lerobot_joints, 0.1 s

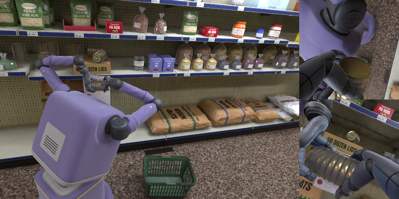R joints 122 8 -60 128 -126 71 -100, 424 137 933, 3 60 -80, 60 63 50, 82, tips 17 -5 106, 26 93 106, 7 93 106. L joints 41 120 46 139 157 -67 -102, 370 193 929, 73 -22 -64, 65 51 57, 80, tips 16 11 104, 26 -85 107, 7 -85 107. Torso joints 25. Camera -426 -884 1539, 72 51 -47, 62 -78 9
{"right_j1.pos": 121.7, "right_j2.pos": 7.8, "right_j3.pos": -60.5, "right_j4.pos": 127.7, "right_j5.pos": -126.0, "right_j6.pos": 70.8, "right_j7.pos": -99.8, "right_grip.pos": 100, "right_thumb_x.pos": 17.0, "right_thumb_y.pos": -5.2, "right_thumb_z.pos": 105.9, "right_index_x.pos": 26.3, "right_index_y.pos": 92.7, "right_index_z.pos": 105.9, "right_middle_x.pos": 7.2, "right_middle_y.pos": 92.8, "right_middle_z.pos": 105.9, "left_j1.pos": 40.5, "left_j2.pos": 120.2, "left_j3.pos": 45.8, "left_j4.pos": 139.3, "left_j5.pos": 157.5, "left_j6.pos": -66.5, "left_j7.pos": -101.6, "left_grip.pos": 97, "left_thumb_x.pos": 16.0, "left_thumb_y.pos": 11.1, "left_thumb_z.pos": 103.8, "left_index_x.pos": 26.3, "left_index_y.pos": -84.9, "left_index_z.pos": 107.0, "left_middle_x.pos": 7.2, "left_middle_y.pos": -84.9, "left_middle_z.pos": 107.0, "t1.pos": 24.7}

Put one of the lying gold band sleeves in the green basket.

{"right_j1.pos": 121.7, "right_j2.pos": 7.7, "right_j3.pos": -60.6, "right_j4.pos": 127.8, "right_j5.pos": -126.1, "right_j6.pos": 70.9, "right_j7.pos": -99.6, "right_grip.pos": 82, "right_thumb_x.pos": 17.8, "right_thumb_y.pos": 34.4, "right_thumb_z.pos": 105.8, "right_index_x.pos": 26.3, "right_index_y.pos": 61.6, "right_index_z.pos": 106.6, "right_middle_x.pos": 7.2, "right_middle_y.pos": 74.6, "right_middle_z.pos": 108.6, "left_j1.pos": 40.8, "left_j2.pos": 120.1, "left_j3.pos": 45.7, "left_j4.pos": 139.3, "left_j5.pos": 157.2, "left_j6.pos": -66.2, "left_j7.pos": -101.3, "left_grip.pos": 96, "left_thumb_x.pos": 15.5, "left_thumb_y.pos": 12.2, "left_thumb_z.pos": 103.2, "left_index_x.pos": 26.3, "left_index_y.pos": -86.6, "left_index_z.pos": 107.0, "left_middle_x.pos": 7.2, "left_middle_y.pos": -86.5, "left_middle_z.pos": 107.0, "t1.pos": 24.8}
